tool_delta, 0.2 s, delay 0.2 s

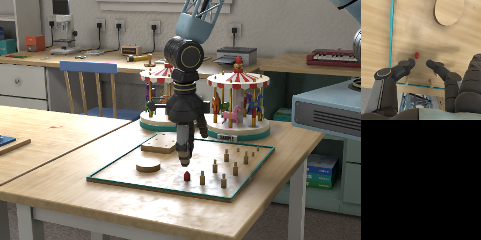R 11 495 1480, 2 100 7, 19 -7 98, 26, tips 0 -26 176, 30 123 158, 0 23 178, -30 125 157. Base. Camera 575, 0 26 97, 100 1 0

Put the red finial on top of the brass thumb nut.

R498492505500500500500t500500500i500502498m500500500r500500499 B500500500
